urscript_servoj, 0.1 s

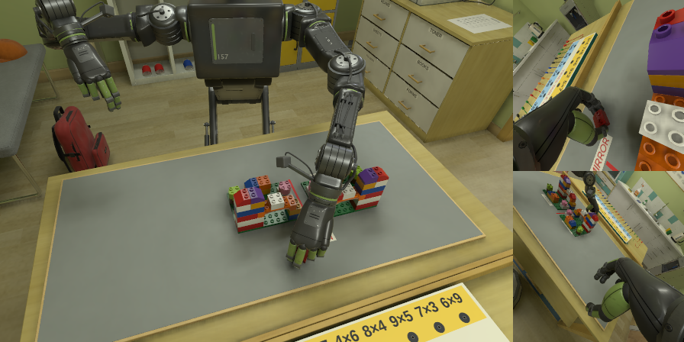R joints 61 85 -29 119 104 -82 1, 373 -330 211, -2 0 -100, 82 58 -1, 48, tips 15 15 124, 24 78 126, 6 78 125, -10 40 66, -22 39 59. L joints 89 13 -99 35 103 -47 -9, 718 123 26, -1 0 -100, -89 47 0, 26, tips 15 -28 124, 23 -69 125, 6 -69 125, -10 -40 64, -21 -39 58. Torso joints 308. Base. Camera 1094 -3 673, -70 5 -71, 6 100 1
servoj([1.0592, 1.4862, -0.5062, 2.0714, 1.8222, -1.4398, 0.0144]) # right
rq_move(126) # right
set_thumb([0.015, 0.015, 0.124]) # right
set_index([0.024, 0.078, 0.126]) # right
set_middle([0.006, 0.078, 0.125]) # right
set_ring([-0.010, 0.040, 0.066]) # right
set_little([-0.022, 0.039, 0.059]) # right
servoj([1.5458, 0.2355, -1.7333, 0.6132, 1.7899, -0.8164, -0.1530]) # left
rq_move(186) # left
set_thumb([0.015, -0.028, 0.124]) # left
set_index([0.023, -0.069, 0.125]) # left
set_middle([0.006, -0.069, 0.125]) # left
set_ring([-0.010, -0.040, 0.064]) # left
set_little([-0.021, -0.039, 0.058]) # left
set_torso([0.308])
set_base([0.000, 0.000, 0.0000])

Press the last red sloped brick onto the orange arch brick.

rq_move(127) # right
set_thumb([0.016, 0.015, 0.124]) # right
set_ring([-0.010, 0.040, 0.065]) # right
set_little([-0.021, 0.039, 0.059]) # right
servoj([1.5487, 0.2362, -1.7325, 0.6148, 1.7892, -0.8187, -0.1515]) # left
rq_move(228) # left
set_thumb([0.020, -0.065, 0.106]) # left
set_index([0.021, -0.049, 0.119]) # left
set_middle([0.005, -0.051, 0.117]) # left
set_ring([-0.010, -0.040, 0.061]) # left
set_little([-0.020, -0.039, 0.055]) # left
set_base([0.000, 0.000, -0.0004])
